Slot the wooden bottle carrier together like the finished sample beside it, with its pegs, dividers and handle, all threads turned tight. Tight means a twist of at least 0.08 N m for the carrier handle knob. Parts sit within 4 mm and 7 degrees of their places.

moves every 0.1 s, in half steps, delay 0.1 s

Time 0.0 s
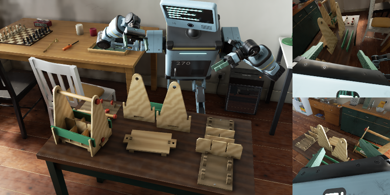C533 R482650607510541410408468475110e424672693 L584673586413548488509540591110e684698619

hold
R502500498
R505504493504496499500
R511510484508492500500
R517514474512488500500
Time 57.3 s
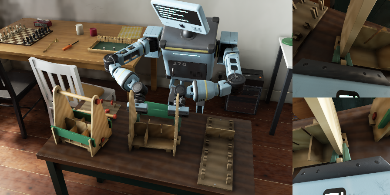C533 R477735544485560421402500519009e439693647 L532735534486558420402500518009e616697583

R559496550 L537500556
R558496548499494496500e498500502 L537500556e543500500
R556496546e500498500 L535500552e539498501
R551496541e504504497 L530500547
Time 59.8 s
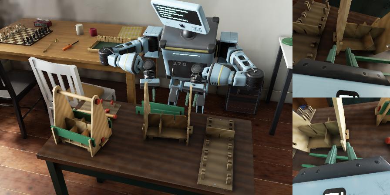C533 R498718580501561421400499499030e430685661 L553721569470558425407500538030e642689583

R494464530504466499500 L526450464502536498500
R483466530504466501500 L528446456502536500500
R469470530504464501500 L531448451502538500500
R453474530502464502500 L533458451502538500500
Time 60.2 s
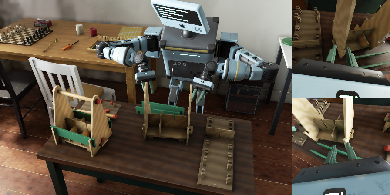C533 R496710587521564426404499472030e424681675 L558710562451560436421501561030e663682590

R436480529502466502500 L534470455502536500500e552480537
R424486529502466502500 L535486459502536500500e543486532
R416492527502468502500 L537498460500536500500
R413500525502468502500 L538510464500536498500
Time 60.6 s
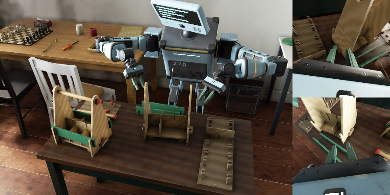C533 R483706594539566436415499448030e421680693 L566703551436561454441500581030e676678598

R410514528502466502500 L538518464500536498500
R410526528500464502500 L538522464500536500500
R415538525500464502500 L541530468500536500500
R421548524500464500500 L541536470500538500500
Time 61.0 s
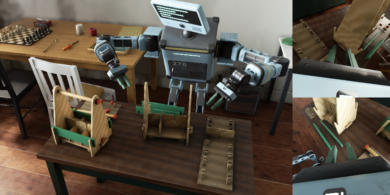C533 R464708600554567448431500428030e421681704 L574706543426561472465500594030e679681601

R425556523502464500500 L541538471500538500500
R429562522502464502500e499506472 L541542471498538500500
R433568521500464502500 L541544471498538500500
R440564518498466502500 L544548473500538500500
